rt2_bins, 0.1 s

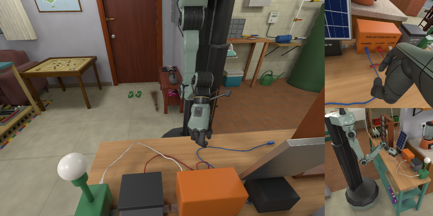R 393 375 86, -14 27 -95, 96 26 -7, 9, tips 22 36 129, 23 77 130, 8 52 89, -13 48 80. Base. Camera 837 583 557, -57 -62 -55, -73 68 -1

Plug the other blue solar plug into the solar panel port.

0 112 137 128 131 130 139 234 128 128 128 128 128 128 128 128 128 128 128 128 128 128 128
